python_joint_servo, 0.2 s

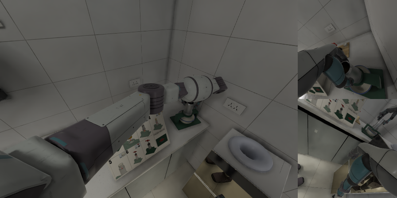R joints -34 12 22 138 48 -73 -42, 244 -300 25, -1 -1 -100, 82 58 -1, 119, tips 21 -14 152, 30 130 154, 6 130 154. L joints 83 -5 -85 47 45 -106 121, 817 -85 198, 0 1 -100, -30 -95 -1, 59, tips 21 -18 153, 30 -98 154, 5 -98 154. Torso joints 568. Base. Head 18 38. Camera 109 27 754, 74 25 -62, 31 -95 0
right.servo_j([-0.586, 0.210, 0.392, 2.402, 0.835, -1.276, -0.741])
right.gripper.move(0.119)
right.move_thumb(0.021, -0.014, 0.152)
right.move_index(0.030, 0.130, 0.154)
right.move_middle(0.006, 0.130, 0.154)
left.servo_j([1.455, -0.088, -1.490, 0.818, 0.788, -1.852, 2.119])
left.gripper.move(0.059)
left.move_thumb(0.021, -0.018, 0.153)
left.move_index(0.030, -0.098, 0.154)
left.move_middle(0.005, -0.098, 0.154)
torso.move(0.568)
base.move(0.000, 0.000, 0.000)
head.move(0.319, 0.670)

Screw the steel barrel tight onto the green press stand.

right.move_middle(0.006, 0.130, 0.155)
left.servo_j([1.456, -0.093, -1.491, 0.808, 0.788, -1.848, 2.115])
left.move_index(0.030, -0.097, 0.154)
left.move_middle(0.005, -0.097, 0.154)
